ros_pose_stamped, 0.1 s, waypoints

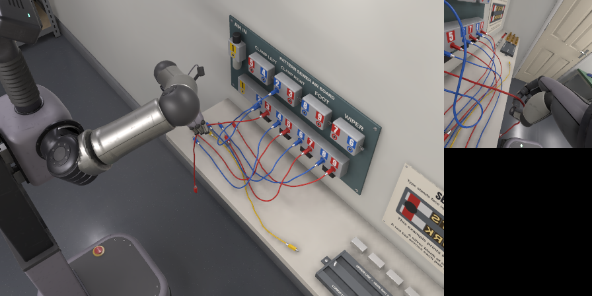R 449 -139 184, 34 -9 -94, -32 -95 -2, 0, tips 14 35 91, 16 42 92, 6 38 53, -9 36 47. Base. Camera -62 -953 1269, 36 52 -77, 80 -60 -4
pose: {position: {x: 0.4491, y: -0.1391, z: 0.1844}, orientation: {x: 0.971, y: -0.160, z: 0.176, w: 0.020}}
gripper: {position: 0.0000}
thumb: {thumb_x: 0.0138, thumb_y: 0.0350, thumb_z: 0.0910}
index: {index_x: 0.0162, index_y: 0.0423, index_z: 0.0918}
middle: {middle_x: 0.0056, middle_y: 0.0381, middle_z: 0.0525}
ring: {ring_x: -0.0087, ring_y: 0.0362, ring_z: 0.0472}
base: {forward: 0.0000, left: 0.0000, turn_left: 0.000}

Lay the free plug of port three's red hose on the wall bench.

pose: {position: {x: 0.4538, y: -0.1089, z: 0.2503}, orientation: {x: 0.970, y: -0.208, z: 0.123, w: 0.027}}
thumb: {thumb_x: 0.0157, thumb_y: 0.0445, thumb_z: 0.0854}
index: {index_x: 0.0181, index_y: 0.0330, index_z: 0.0852}
middle: {middle_x: 0.0057, middle_y: 0.0382, middle_z: 0.0523}
ring: {ring_x: -0.0087, ring_y: 0.0367, ring_z: 0.0468}
base: {forward: 0.0000, left: -0.0001, turn_left: 0.000}
